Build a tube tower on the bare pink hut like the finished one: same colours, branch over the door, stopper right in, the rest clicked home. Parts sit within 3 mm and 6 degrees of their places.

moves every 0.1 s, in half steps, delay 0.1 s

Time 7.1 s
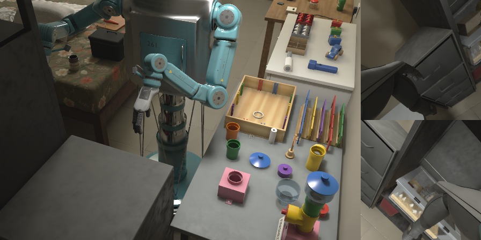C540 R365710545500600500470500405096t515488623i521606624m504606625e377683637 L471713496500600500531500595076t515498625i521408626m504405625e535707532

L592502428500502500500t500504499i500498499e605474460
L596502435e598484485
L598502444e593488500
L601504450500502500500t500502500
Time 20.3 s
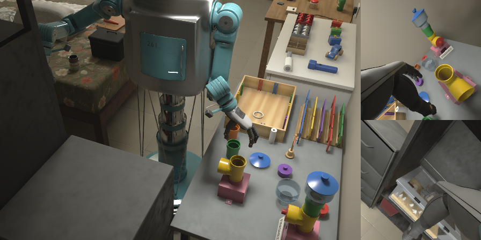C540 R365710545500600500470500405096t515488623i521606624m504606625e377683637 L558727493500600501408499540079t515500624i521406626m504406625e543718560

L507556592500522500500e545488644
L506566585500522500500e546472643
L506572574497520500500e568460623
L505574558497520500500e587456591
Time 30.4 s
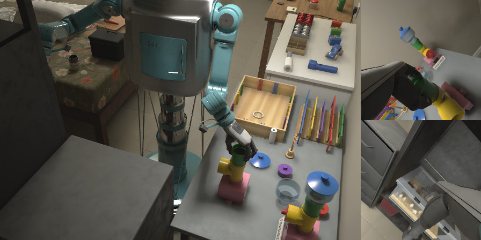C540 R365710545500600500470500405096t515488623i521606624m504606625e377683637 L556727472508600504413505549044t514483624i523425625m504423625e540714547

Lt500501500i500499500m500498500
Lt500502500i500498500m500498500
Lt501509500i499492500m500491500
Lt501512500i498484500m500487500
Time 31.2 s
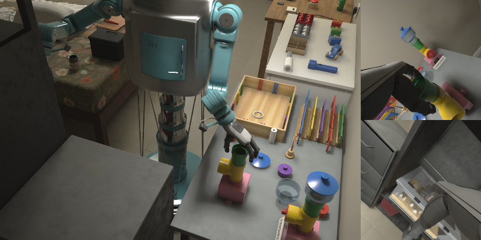C540 R365710545500600500470500405096t515488623i521606624m504606625e377683637 L556726472508600504413505549083t515501624i522402625m504404626e540714546

hold
hold
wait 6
L499494499
L499482499
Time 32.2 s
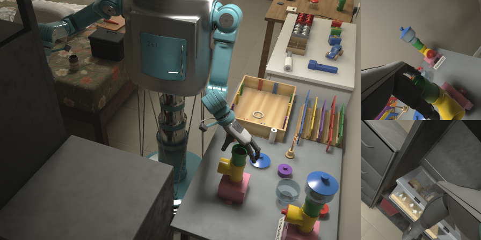C540 R365710545500600500470500405096t515488623i521606624m504606625e377683637 L556726472508600504413505549096t515512623i522394624m504394626e540714546

L499468499e506494480
L499454499
L504446496500504500500
L519444494501508501500
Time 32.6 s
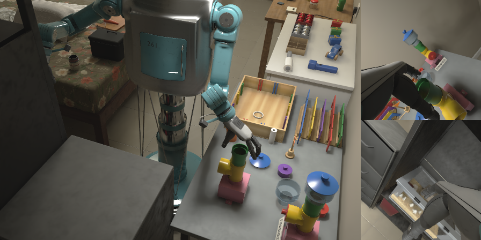C540 R365710545500600500470500405096t515488623i521606624m504606625e377683637 L556719472508600503413505549096t515512623i522394624m504394626e541712541

L546452487500512503500
L576466481500520503500
L594488478500526503500
L600512478500526503500
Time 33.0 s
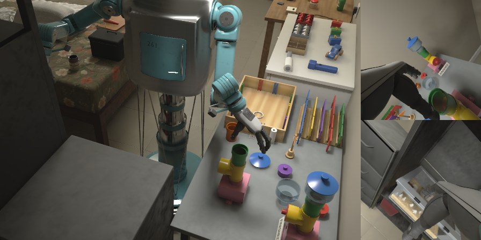C540 R365710545500600500470500405096t515488623i521606624m504606625e377683637 L564710469507600503418504557096t515512623i522394624m504394626e546711536

L597536478498526504500
L590554479498528504500
L581568482498528504500
L573578484497526503500
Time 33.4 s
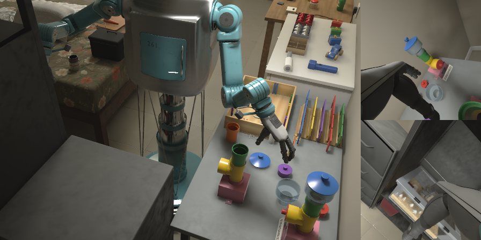C540 R365710545500600500470500405096t515488623i521606624m504606625e377683637 L584716465504600502431501572096t515512623i522394624m504394626e558711539

L564586487497526503500
L557592488498526504500
L547590489500526503500
L536584491499524501500
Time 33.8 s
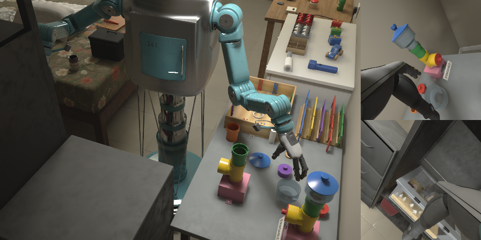C540 R365710545500600500470500405096t515488623i521606624m504606625e377683637 L598733462501600501446500584096t515512623i522394624m504394626e567712546

L524570497499518501500
L513550499
L504528499
L500514500
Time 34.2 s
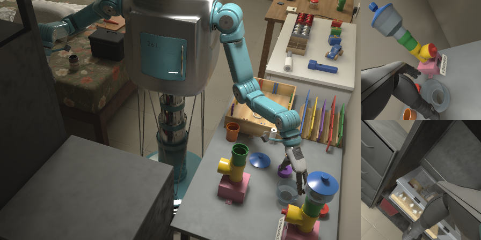C540 R365710545500600500470500405096t515488623i521606624m504606625e377683637 L604748460500600500457500590096t515512623i522394624m504394626e571712549

hold
L500502500
hold
hold
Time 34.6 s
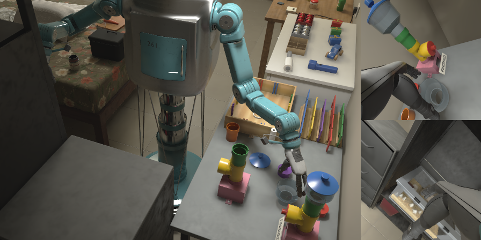C540 R365710545500600500470500405096t515488623i521606624m504606625e377683637 L604750460500600500457500590096t515512623i522394624m504394626e571712550

hold
L500514500499502501500t500496501i500505501m500505500
L500528500
L499534501t500495501i500505501
L499534501t500493501i500506500m500504500
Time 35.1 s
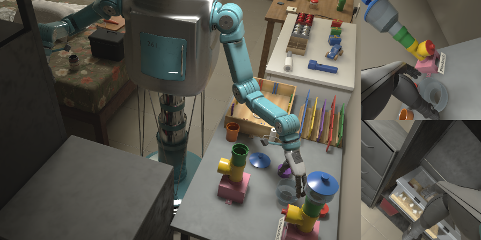C540 R365710545500600500470500405096t515488623i521606624m504606625e377683637 L604752460500600500457500590096t515509624i521398625m504397626e571712550

L500528500m500504500
L500520500t500495500i500505500m500504500
L500510500t499497500i500505500m500505500
Lt500502500i500505500m500505500
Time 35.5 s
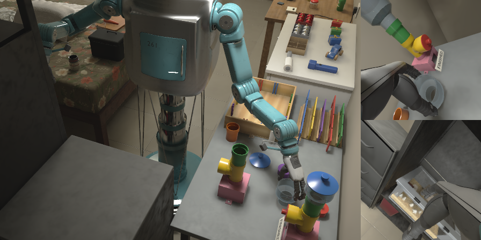C540 R365710545500600500470500405096t515488623i521606624m504606625e377683637 L604758460500600500457500590085t516503625i521404625m504402626e570712550

Li499500500m500505500
Li500499500m500505500
Lm500505500
Lt500492502i500506501m500502500
Lt500472502i499518501m500507500
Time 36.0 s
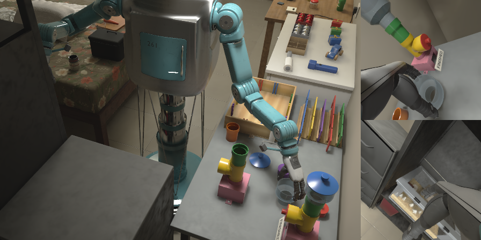C540 R365710545500600500470500405096t515488623i521606624m504606625e377683637 L604759460500600499457500591084t515506624i521405625m504408626e570712550

L500498500t501454498i499529499m500513499
L500488500t502451495i499531497m500517498
L500472500500502500500i499532497
L494446500500506500500m501518498
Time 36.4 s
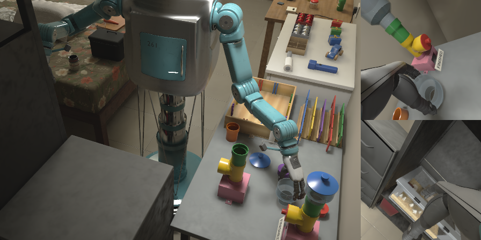C540 R365710545500600500470500405096t515488623i521606624m504606625e377683637 L604758460500600500457500591078t515500626i521408626m504407626e570712550

L486424502500510500500t502455495
L477406505500514500500
L471398508500516500500
L464396509500516500500
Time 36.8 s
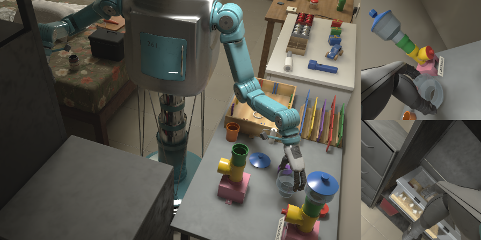C540 R365710545500600500470500405096t515488623i521606624m504606625e377683637 L601743461500600499464501593078t515500625i522408626m504407626e573712551

L462396509501518501500
L457398510501518501500
L453400511500518500500e508484468
L447404514500518500500
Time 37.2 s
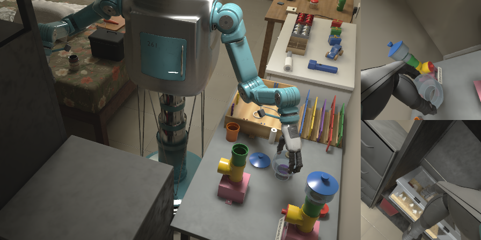C540 R365710545500600500470500405096t515488623i521606624m504606625e377683637 L594721463500600500475500597078t515500625i522408626m504407626e576709547

L440406515501518501500
L433412516501518501500
L426420517500518500500e510474458
L417434520500518500500e526470470
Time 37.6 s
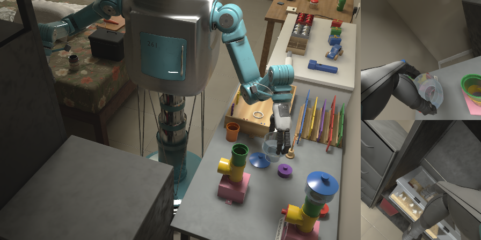C540 R365710545500600500470500405096t515488623i521606624m504606625e377683637 L579700467500600499490501599078t515500625i522408626m504407626e578704538

L409452522501516501500e538468479
L412482522501516501500e536476494
L420510520501514501500e528488507
L446524512501510501500t504455496e521496516
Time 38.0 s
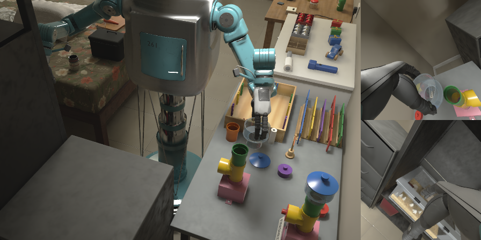C540 R365710545500600500470500405096t515488623i521606624m504606625e377683637 L563692471501600500500500600078t515500625i522408626m504407626e583700535

L473526506e515500519
L491518503e515498516
L497510500e515496510
Le510496505
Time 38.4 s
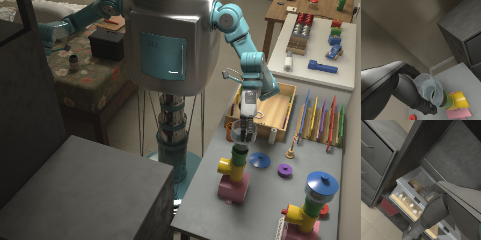C540 R365710545500600500470500405096t515488623i521606624m504606625e377683637 L556697472501600500504500600078t516500626i522408626m504407626e588698539

hold
hold
L500508500499500501500
L499516501497500503500
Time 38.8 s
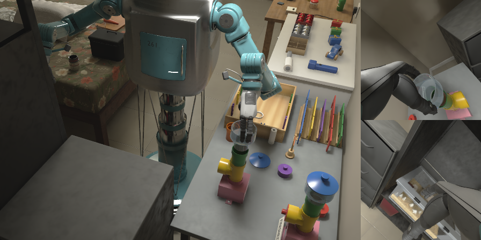C540 R365710545500600500470500405096t515488623i521606624m504606625e377683637 L556697472500600500504500600078t516500626i522408626m504407626e588698539

L499520501
L499522501
L500524500t502455496
L500526500
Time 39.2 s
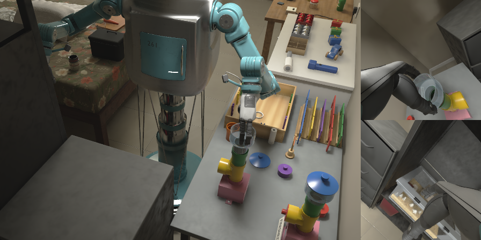C540 R365710545500600500470500405096t515488623i521606624m504606625e377683637 L555702473499600499504501600078t516500626i522408626m504407626e588701544

L500526500
L500526500
L500534500
L501542499t502453495m500516498
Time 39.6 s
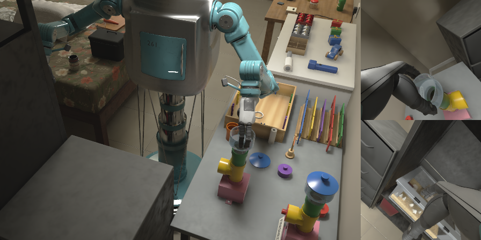C540 R365710545500600500470500405096t515488623i521606624m504606625e377683637 L555705473499600498504502600078t515501625i521408626m504408625e588702546

L500542500
L501536501
L501520501
L500502500
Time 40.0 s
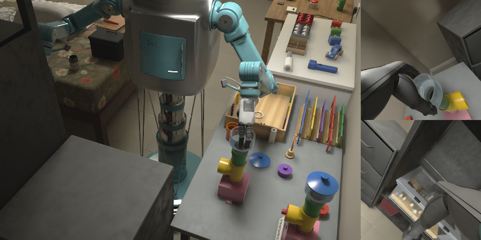C540 R365711546500600500470500405096t515488623i521606624m504606625e377683637 L555705472499600497504503600077t515501625i521409626m503408625e588702547

L500500500
hold
hold
hold
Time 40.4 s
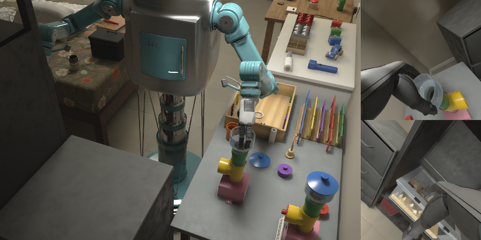C540 R365710545500600500470500405096t515488623i521606624m504606625e377683637 L555705472499600497504503600077t516501625i521409626m503408625e588702546

hold
Lt500476501i500516500m500508500
Lt499500500i500501500m500501500
Lt500501500i500499500m500499500
Lt500501500i500499500m500499500
Lt500501500i500499500m500498500
Lt500502500i500498500m500498500
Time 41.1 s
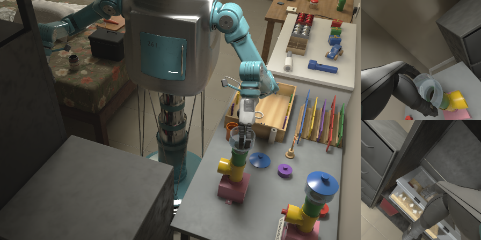C540 R365710545500600500470500405096t515488623i521606624m504606625e377683637 L555705472499600498504502600083t516504625i521406625m503405625e588702546

Lt500507498i500493500m500489500
Lt500508498i500490499m501491500
hold
Lt500502500i500497500
Lt500498500
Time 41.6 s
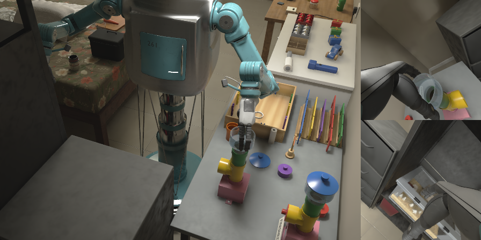C540 R365710545500600500470500405096t515488623i521606624m504606625e377683637 L556705472499600499504501600096t516512623i521397625m504396625e588702545

hold
hold
hold
L500496500
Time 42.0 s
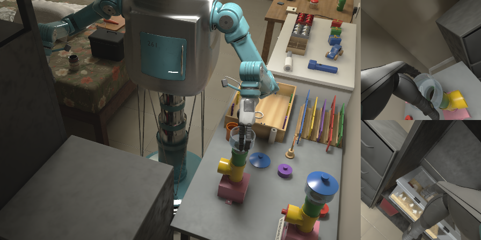C540 R365710545500600500470500405096t515488623i521606624m504606625e377683637 L556705472499600499504501600096t516511623i521396625m504396625e588702545

L500490500
L500480500
L500470500
L500468500e519478479
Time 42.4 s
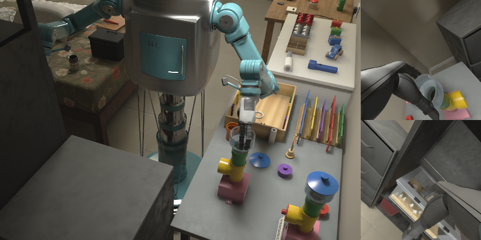C540 R365710545500600500470500405096t515488623i521606624m504606625e377683637 L556703472499600499504501600096t516510623i521396625m504396625e588701544

L500474500e526474484
L501486501e519482491
hold
hold
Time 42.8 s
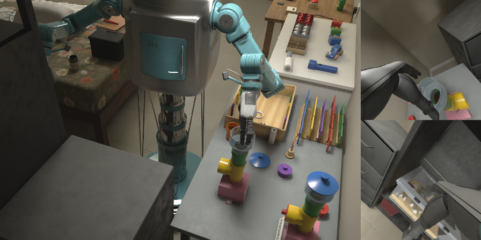C540 R365710545500600500470500405096t515488623i521606624m504606625e377683637 L556698473499600499504501600096t516510623i521396625m504396625e592697541

hold
L504490504t500493501i500506500m500506500e510492499
L510480510500502500500t500488501i500512500m500512500e523480501
L524470529t500488501i500512500m500513500e545468516
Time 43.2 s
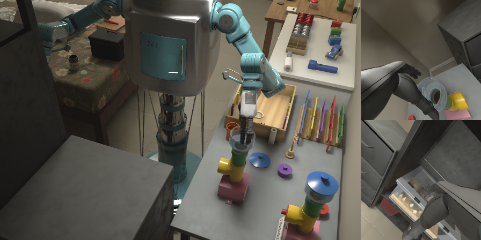C540 R365710545500600500470500405096t515488623i521606624m504606625e377683637 L556697473499600499504501600096t516509623i521398625m504397625e593696540

L541466547500504500500i500511500m500512500e561460539
L556476566500506500500i500513500m500512500e564464572
L563492576500508500500t499498498i500512500m500512500e549482599
L563516576501508499500t499493499i500511500m500512500e516516611
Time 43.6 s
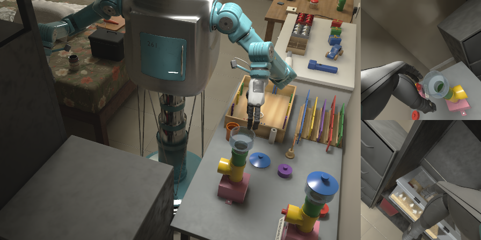C540 R365710545500600500470500405096t515488623i521606624m504606625e377683637 L564691482499600498507502600068t516496625i521413625m504413625e604689549

L560540573501506499500t499489500i500505500m500505500e482540615
L554562564501506499500t500489500i500504500m500504500
L550576557501506499500t500497500i500503500
L542586548501506499500t501485498i500513498m500508499
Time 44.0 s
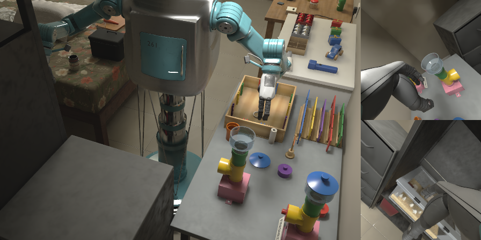C540 R365710545500600500470500405096t515488623i521606624m504606625e377683637 L576698497499600499513502599049t515487625i521423625m504423625e602695573

L535592541501506499500t500498500i500501500m500501500
L529598534501506499500t501489498i500505499m500503499
L523600528501506499500t500503501i500493501m500497501
L519602523500506500500
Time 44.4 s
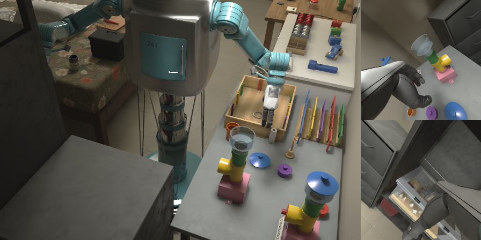C540 R365710545500600500470500405096t515488623i521606624m504606625e377683637 L584720507500600500518501598035t516478624i521430625m504427625e588700597

L516604520500506500500
L514606517501508499500e464510526
L509604513501508499500
L505596509500506500500e486504508
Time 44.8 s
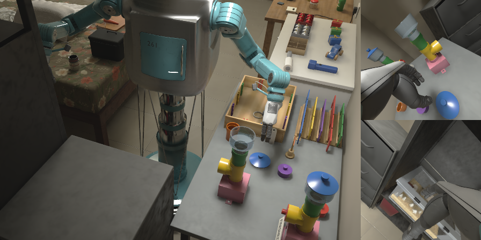C540 R365710545500600500470500405096t515488623i521606624m504606625e377683637 L587739511500600500522500598042t515481625i521425625m504425626e582701603

L504582504500504500500e507494504
L503560503e511492500
L501538501e504498499
L500518500e499502499
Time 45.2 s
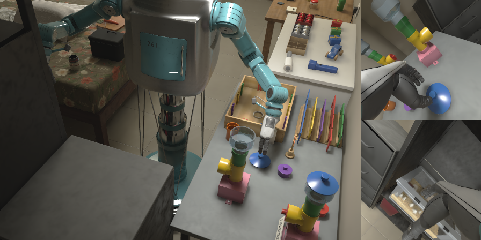C540 R365710545500600500470500405096t515488623i521606624m504606625e377683637 L589758512500600500525500597042t515482625i521425625m504425626e582701604

L500508500e497504500
hold
hold
hold
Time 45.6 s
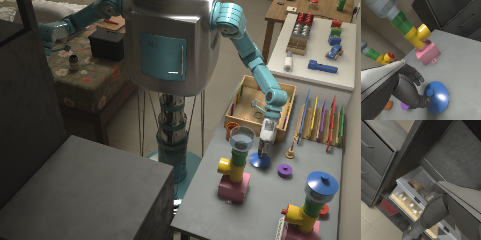C540 R365710545500600500470500405096t515488623i521606624m504606625e377684637 L589759512500600500525500597042t515482625i521425625m504425626e582702604

L500512500499502499500t500493500i500505500m500506500
L500526500
L500534500500502500500i500505500
L500534500t500494500i500505500m500506500
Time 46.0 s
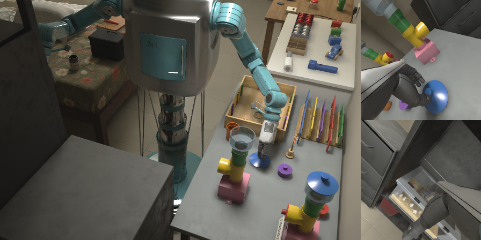C540 R365710545500600500470500405096t515488623i521606624m504606625e377684637 L589763512500600500526500596032t515476625i521429625m504430626e581702603

L500526500t500495500i500505500m500506500
L500518500t500495500i500505500m500506500
L500510500t500495500i500505500m500506500
Lt500495500i500505500m500506500
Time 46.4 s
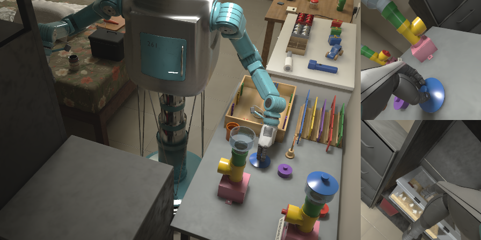C540 R365710545500600500470500405096t515488623i521606624m504606625e377684637 L589768512500600500527500596021t516471625i521434625m504436626e581703602

Lt499495500i500506500m500506500
Lt499500500i500506500m500501500
Lt500495498i500503499m500503498
Lt501487496i499505498m500504498
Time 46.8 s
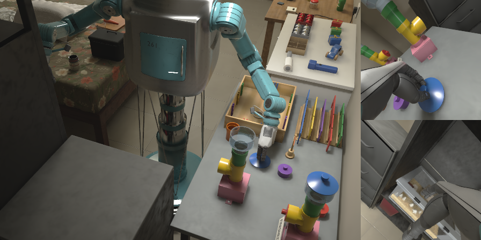C540 R365710545500600500470500405096t515488623i521606624m504606625e377684637 L589768512500600500527500596016t515470625i521439626m504439626e581703602

Lt502481494i499507497m500506497
Lt501485496i499506498m500505498
Lt501487496i500507498
L500498500
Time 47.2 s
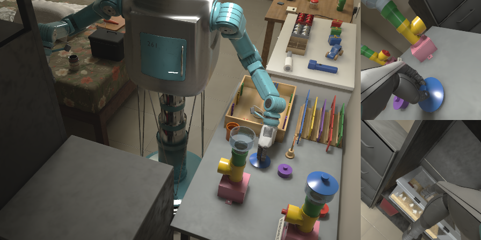C540 R365710545500600500470500405096t515488623i521606624m504606625e377684637 L589768512500600500527500596014t516468625i521439626m504439626e581703602

L500488500
L500474500
L499448499
L496424496500502500500
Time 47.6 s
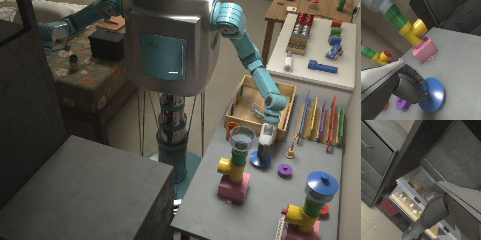C540 R365710545500600500470500405096t515488623i521606624m504606625e377684637 L588762512500600500527500596014t516468624i521439626m504439626e582702603

L495406491t501486496i499508497m501506498e518484505
L490398490500502500500t501484495i499510496m501507497e523484498
L489394488500504500500t501482494i499511496e531484490
L486394485m500507497
